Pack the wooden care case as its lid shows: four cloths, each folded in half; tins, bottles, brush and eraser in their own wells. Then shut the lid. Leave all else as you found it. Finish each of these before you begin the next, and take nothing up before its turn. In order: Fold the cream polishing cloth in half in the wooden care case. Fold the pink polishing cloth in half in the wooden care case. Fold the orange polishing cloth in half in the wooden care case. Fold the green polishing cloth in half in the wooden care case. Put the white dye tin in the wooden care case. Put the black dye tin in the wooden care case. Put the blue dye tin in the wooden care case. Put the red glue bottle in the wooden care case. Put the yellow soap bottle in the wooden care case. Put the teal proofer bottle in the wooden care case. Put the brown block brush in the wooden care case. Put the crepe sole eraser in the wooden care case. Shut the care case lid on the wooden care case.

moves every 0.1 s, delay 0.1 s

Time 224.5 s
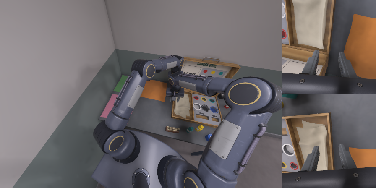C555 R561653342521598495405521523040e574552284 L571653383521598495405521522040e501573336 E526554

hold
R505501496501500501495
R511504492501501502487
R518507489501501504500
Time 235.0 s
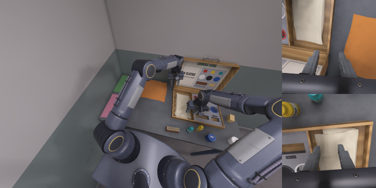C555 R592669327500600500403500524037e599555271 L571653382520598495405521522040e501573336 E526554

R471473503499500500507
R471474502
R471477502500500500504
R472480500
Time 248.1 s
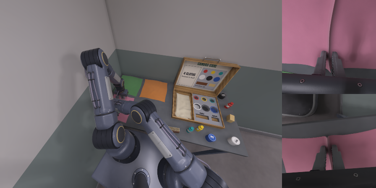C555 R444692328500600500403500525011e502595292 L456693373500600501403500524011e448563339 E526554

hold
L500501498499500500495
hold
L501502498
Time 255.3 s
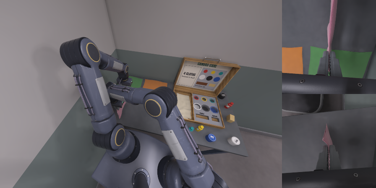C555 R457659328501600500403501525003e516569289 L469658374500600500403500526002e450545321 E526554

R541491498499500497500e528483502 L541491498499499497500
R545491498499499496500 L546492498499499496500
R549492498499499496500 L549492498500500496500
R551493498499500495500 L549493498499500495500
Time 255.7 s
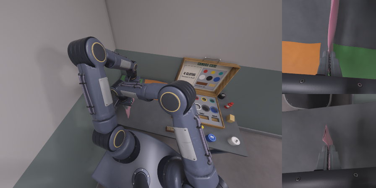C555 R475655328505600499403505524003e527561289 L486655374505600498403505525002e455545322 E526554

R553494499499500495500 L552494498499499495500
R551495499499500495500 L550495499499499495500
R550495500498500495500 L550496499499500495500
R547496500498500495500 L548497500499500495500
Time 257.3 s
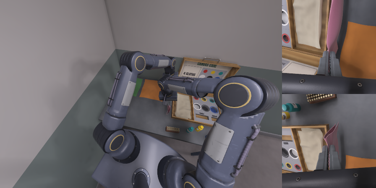C555 R553651333532594492408533522003e562548282 L565651378531595492408532523002e490563335 E526554

R540499498499500494500 L539499498499500495500
R540499498499500494500 L540499497499500494500
R541500497498500494500 L540500497499499494500
R540500497498500494500 L539501497499499494500
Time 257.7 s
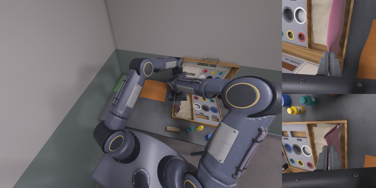C555 R570651333539592491411540522003e567547281 L581651377539592490411540522002e499571337 E526554

R538500497499499495500 L538501496499500494500
R535500496499499495500 L535501496499500495500
R532501496499500495500 L532501496499500495500
R529502496499500496500 L529502496499500496500
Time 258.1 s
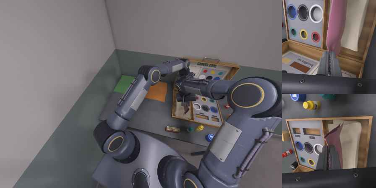C555 R586651332546588489414547520003e571548280 L597652376545589488414546521002e508581336 E526554

R525503496500500496500 L524503496499499496500
R521504496500500497500 L522504495499499496500
R517506496499500497500 L517505496500500497500
R514508496e507507504 L513508496500500498500
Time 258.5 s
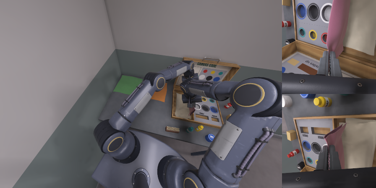C555 R596653330550586488416551520003e573549280 L607653375549586487416551520002e516591334 E526554

R510508497500500498500 L510508496500500498500
R507507497 L507507497
R504505498 L504504498
R503504498500500499500 L502504498
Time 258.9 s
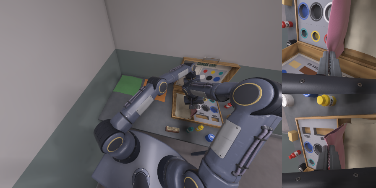C555 R600656329551585488417553520003e575550281 L611656374551585487417552520002e520598333 E526554

L500502498
hold
hold
hold
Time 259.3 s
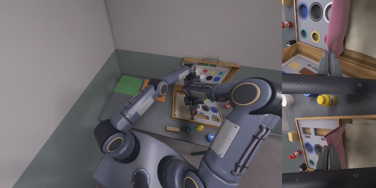C555 R601657329552584488418554519003e575551282 L612657374551585487417552520002e521600332 E526554

hold
L498499499
R498499500 L496499499
hold
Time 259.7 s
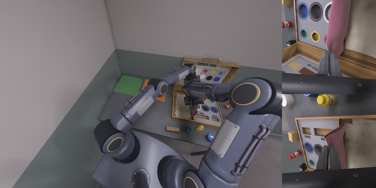C555 R601657329552584488418554519003e575551282 L612657374551585487417552520002e521600332 E526554

hold
hold
hold
hold
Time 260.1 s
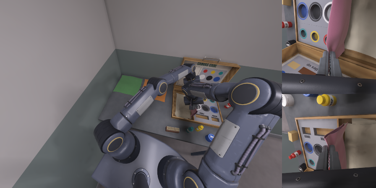C555 R601657329552584488418554519003e575551282 L611657374551585487417552520002e520599332 E526554

hold
hold
hold
hold
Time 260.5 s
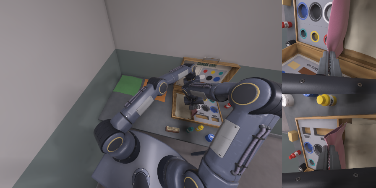C555 R601657329552584488418553519003e575551282 L612657374551585487417552520002e520599332 E526554

hold
hold
hold
hold
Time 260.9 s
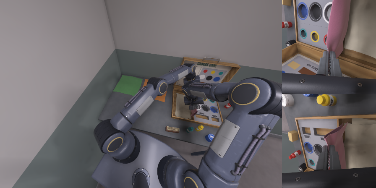C555 R601657329552584488418554519003e575551282 L612657374551585487417552520002e520599332 E526554

R499502499 L499501499
R499504499 L499503499500500499500
R499507498500500501500 L499506499
R499509498 L498507499
R498511498 L498510498
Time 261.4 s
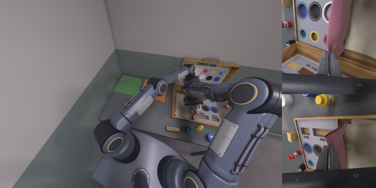C555 R601659329552585488418553519003e575552283 L612659374551585487418553520002e520599333 E526554

R497511498 L497510499
R493512500 L493512500
R490512502 L489511501
R488511503 L487511502
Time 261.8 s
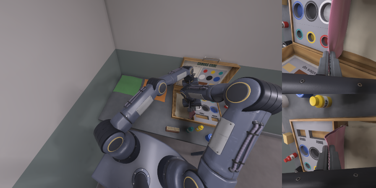C555 R599664329551585487417553519003e575554285 L611664374551585487418553520002e519600334 E526554

R488511502 L487511502
R487512502 L487512502
R487513502 L487512502499500500500
R487513502 L487512502
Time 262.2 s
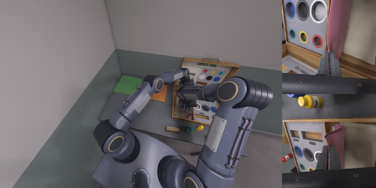C555 R595669330551585488417553520003e572557289 L606669375551585487418553520002e515598337 E526554

R487512503 L486512502
R486511503 L486512502
R486511503 L487511502
R487511502 L487511502
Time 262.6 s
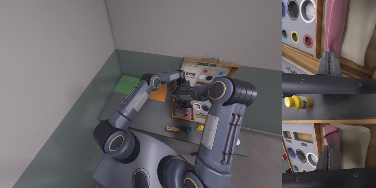C555 R589674331551585488417553520003e569561294 L600675376552585487418553519002e511597340 E526554

R487511502 L487510501
R487510502 L487510502
R488510502 L487509502
R488510502 L488509502
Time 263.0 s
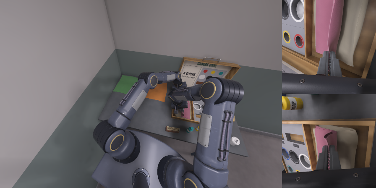C555 R584679333551585488417553519003e565565297 L595679378552585487418553520002e508597342 E526554

R488509502 L488509502
R489508502 L489509501
R490507501 L490507501
R492505501 L492505501
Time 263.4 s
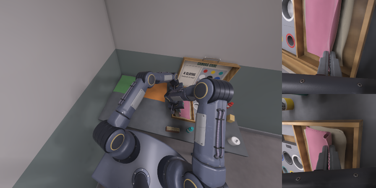C555 R579683334551585487417553519003e562568300 L591684379552585487418553520002e505598344 E526554

R495503500 L494503500
R497502500
hold
R500499499
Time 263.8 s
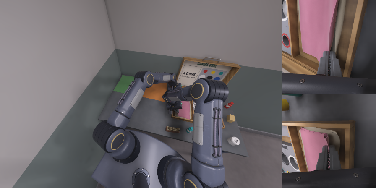C555 R577685334551585488417553519003e560570301 L588685379552585487418553520002e503598345 E526554

hold
hold
hold
hold
R501500499 L501500499
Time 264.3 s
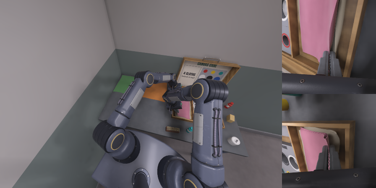C555 R577685334551585488417553519003e560570301 L588685379551585487418553520002e503598345 E526554

hold
L500499499
hold
hold
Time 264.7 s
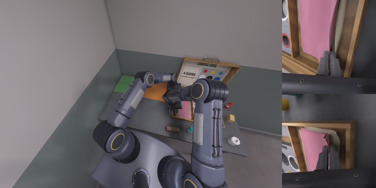C555 R577685334551585488417553519003e561570301 L588685379551585487418553520002e503598345 E526554

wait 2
R499498499500501500515 L499499500501500500516
R498497500 L498498500
hold
L498498500
R499499499 L498498499
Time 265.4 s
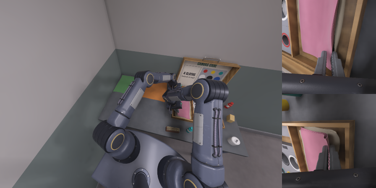C555 R577685335551585487417553520003e561570301 L588685380551585487418553520017e503598345 E526554

R498498499 L498497499
R496496500 L497496500
R495495500 L495494500
R494493501 L493492501
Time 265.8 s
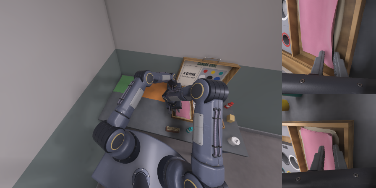C555 R576684335551585487417553520018e560569300 L587684380551585487418553520018e502597345 E526554

R493491501 L492491501
R491489502 L491489501
R489487502 L490487501
R488485502500500502500 L488485502501500502500
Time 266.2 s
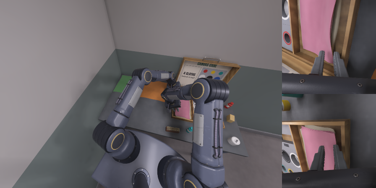C555 R573681336551585487417553520018e559567299 L584681381552585487418553520018e499593346 E526554

R487483502501500503500 L486483502501500503500
R487481501501500504500e508490493 L486481501501500504500
R486480500501500505505e510488491 L486480500501500505504
R487479499502500507500 L487478499502500507500
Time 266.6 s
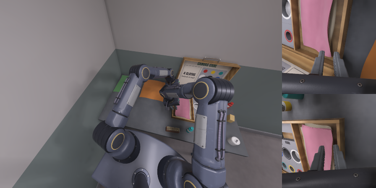C555 R568674337548587488416549520018e560563297 L579674382549587488416550520018e496586345 E526554

R488477497502500509514 L487476497503500509514
R487475495503500511500 L487475494503500512500
R486473494503500514511 L486473493503500514524
R486473493504500515500 L487473492503500515500
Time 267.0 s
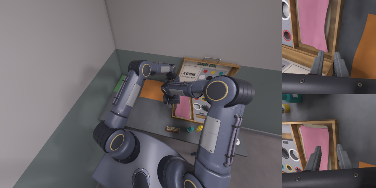C555 R563665336537593491410538522032e565556290 L573665381537592492410538522028e497576340 E526554

R488474492504501514505 L487474492504500515506e510485485
R490479493503500512500 L490479493503500512500e508490488
R492484495502500509500 L492484495502500509500
R496492497501500505500 L495491497501500505500
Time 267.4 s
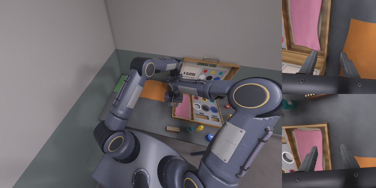C555 R557655334518598496404518523048e574549280 L568655379519598496405519523048e501569334 E526554

R498497498
hold
hold
B501501500
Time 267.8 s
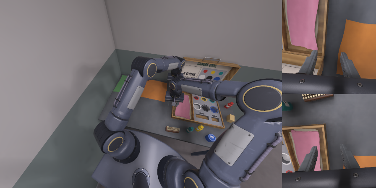C555 R556653333513599497404514523048e576548278 L567653378514599497404515523048e502568332 E526554

L500499499 B507506503
B517515508
B529526513
B538533516
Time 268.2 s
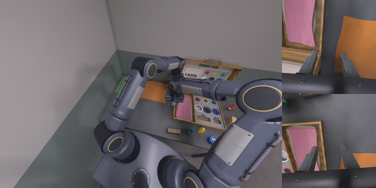C554 R556653334513599497404514523048e576548277 L567653379514599497404514523048e503568332 E526554

B543537518
B542537518
B536532516
B528525513
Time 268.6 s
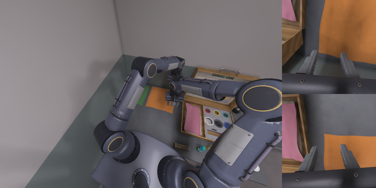C555 R556653333514599496404514523048e576548274 L567653378514599497404515523048e503568329 E526554

B516514507
hold
hold
hold
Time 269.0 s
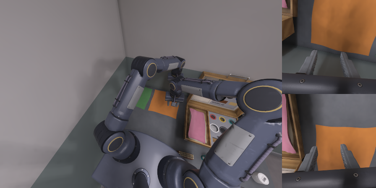C555 R556653332514599497404514523048e576547277 L567653377514599497404515523048e502567332 E526554

hold
hold
hold
hold
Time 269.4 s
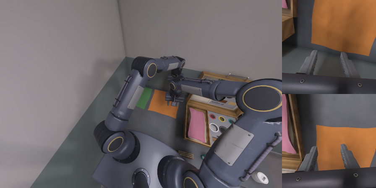C555 R556653333514599497404514523048e575548278 L567653378514599497404515523048e502568332 E526554

R497504501501501501500 L498504500500501501500
R494510504501502503500 L496510501501502503500
R491517506501503504500 L494517503501503504500
R489521507501503505500 L494520503502503505500
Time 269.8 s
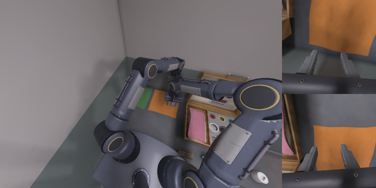C555 R555656334511599497404511525048e576549279 L566656378511599497404512525048e503569333 E526554

R487525509502503505500 L492524503502504506500
R487526509502504506500 L492525503502504506500
R488526508502504505500 L492526504502503505500
R490525507502503504500 L494526503501503504500
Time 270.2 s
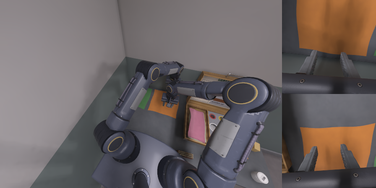C555 R550666338503600499405503531048e575554286 L563666380503600499405503530048e506574334 E526554

R493524505 L496524502
R495524504501501502500 L497523501501502501500
R496522503501501501500 L498522501
R497521502 L498521501
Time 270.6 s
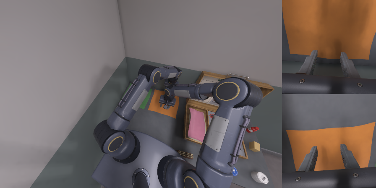C555 R547677340500600500406500533048e574561292 L562676381500600500406500533048e509580335 E526554

R498521501500501500500 L498521501
R499519501 L499519500500500500500
R499517500 L500517499
R499514499 L500514499
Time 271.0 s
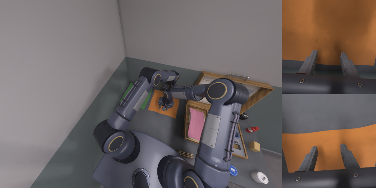C555 R547685341500600500406500534048e572566296 L561685382500600500406500533048e510586337 E526554

R500511499 L499511499
R500510499 L499509499
R500507500 L500507499
R500504500 L500504499
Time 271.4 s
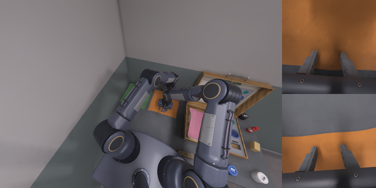C555 R547690341500600500406500534048e571570299 L561690382500600500406500533048e511589338 E526554

hold
hold
L499499499
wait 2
R499501499 L500501499
R499502499 L500502499
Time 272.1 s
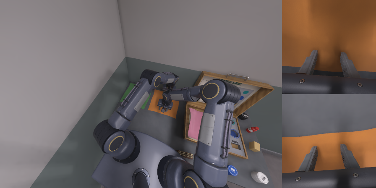C555 R547691341500600500406500534048e571570299 L561691382500600500406500533048e511590338 E526554

R500502499 L500503499
R500502499 L499503499
R500502499 L499503499
R500502499 L499503499
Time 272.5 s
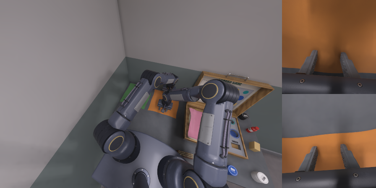C555 R547692341500600500406500534048e571571300 L561692382500600500406500533048e512591338 E526554

R500503499 L499503499
R500503499500500500493 L499503499500501500492
hold
hold
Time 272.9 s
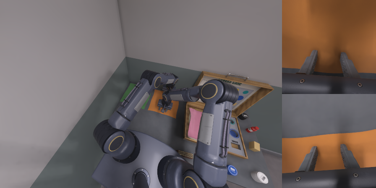C555 R547693342500600500406500534048e571572301 L562693382500600500406500534048e512592338 E526554

hold
R500502499 L499503499500500500500
hold
R499502499500500500493 L500503499500500500494
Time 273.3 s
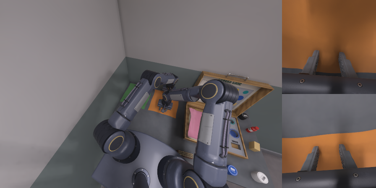C555 R547692342500600500406500534041e571572301 L562693382500600500406500534041e512592338 E526554

hold
R499502499500500500493 L499503499500500500493
hold
R500502498500500500494 L499502499500500500493
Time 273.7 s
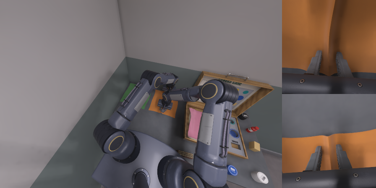C555 R547692342500600500406500534029e571572301 L562693382500600500406500534030e512592338 E526554

hold
R500502498500500500493 L499503498500500500493
hold
R500502498500500500493 L499503498500500500494
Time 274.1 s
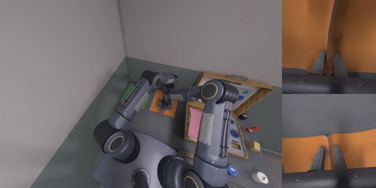C555 R547692342500600500406500534017e571572300 L562693382500600500406500534017e512592338 E526554

hold
R499502499500500500494 L500502498500500500494
R499502499500500500494 L500503498500500500494
L499503499
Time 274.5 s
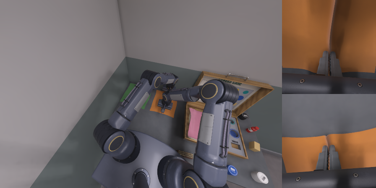C555 R547692342500600500406500534003e571572300 L562692382500600500406500534003e512592338 E526554

L499503499499500500495
hold
hold
hold
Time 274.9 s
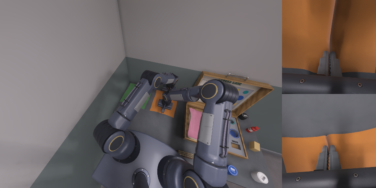C555 R547692342500600500406500534003e571572301 L562693382500600500406500534002e512592338 E526554

L499502499
hold
L499503499
hold
hold
hold
hold
hold
L499502499
hold
L499503499
hold
hold
hold
hold
hold
L499502499
hold
L499503499
hold
hold
hold
hold
hold
hold
L499502499
hold
L499503499
hold
hold
hold
hold
hold
hold
L499502499
hold
L499503499
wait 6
L499502499
hold
L499503499
hold
hold
R499500498 L499500499
R499497498 L499497499
R500491499 L499491499
R500486499 L499486498501501500500
R499482498 L499481498
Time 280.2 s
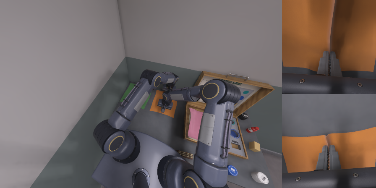C555 R547690341500600500406500534003e571570299 L561690382500600500406500534002e511591338 E526554

R499479498 L500478498
R499476499 L500475498500500501500
R500474498500501500500 L500473498
R499472496 L499472497
